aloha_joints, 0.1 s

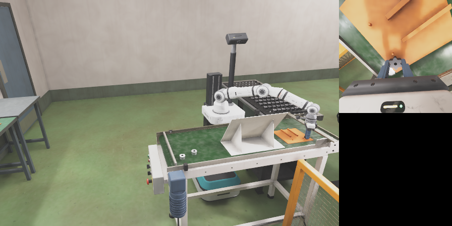R joints -37 66 41 0 73 -22, 661 446 31, 0 0 -100, -86 51 0, 32. Torso joints 580. Base. Camera 1935 -857 932, -90 17 -41, 20 98 -3
[-0.638, 1.158, 0.709, 0.001, 1.268, -0.392, 0.29, 0.580, 0.000, 0.000, 0.000]

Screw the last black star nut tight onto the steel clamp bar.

[-0.638, 1.139, 0.710, 0.001, 1.286, -0.397, 0.18, 0.580, 0.000, 0.000, 0.000]
